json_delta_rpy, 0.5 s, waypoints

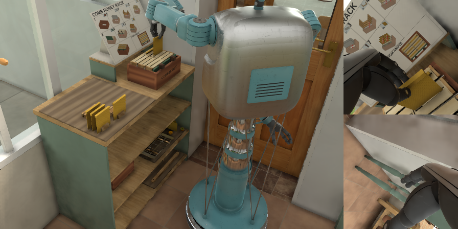R 60 -292 611, -85 -6 -52, 23 -93 -27, 96, tips 15 -12 123, 21 106 124, 4 106 125. L 636 280 1025, -3 5 -100, -71 -70 -2, 7, tips 15 -37 123, 24 -58 125, 6 -58 125. Base. Camera -1199 667 1822, 79 -21 -58, -24 -97 3

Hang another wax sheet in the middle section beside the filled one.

{"left": {"position": {"x": 1.5, "y": -1.7, "z": -4.0}, "grip": 0.00, "thumb": {"thumb_x": 1.2, "thumb_y": -9.2, "thumb_z": -2.9}, "index": {"index_x": -0.9, "index_y": 4.6, "index_z": -2.1}, "middle": {"middle_x": -0.8, "middle_y": 4.7, "middle_z": -1.9}}}
